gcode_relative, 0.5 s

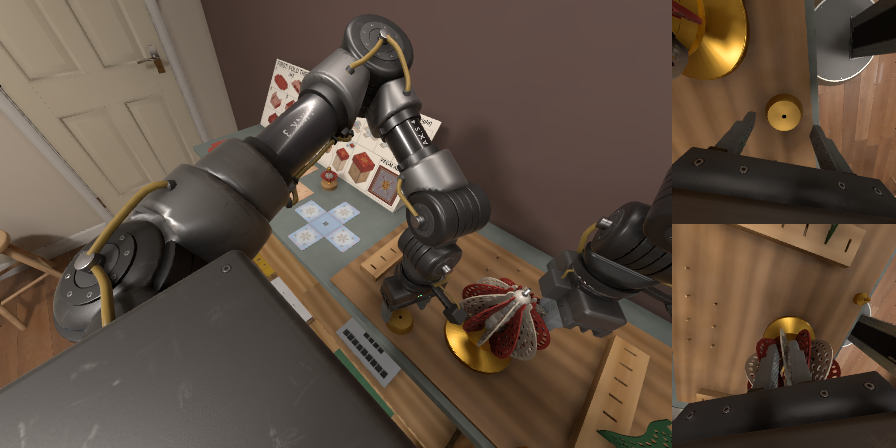R 495 -53 160, 0 0 -100, -89 -46 0, 16. L 383 137 67, 0 0 -100, -91 41 0, 76. Base. Camera 106 58 594, 48 50 -72, 72 -69 0

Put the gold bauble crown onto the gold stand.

T1 G91 G1 X-4.4 Y-15.9 Z45.3 A-1.0 B-0.8 C21.7 S16.1
T2 G91 G1 X-0.2 Y0.6 Z-35.9
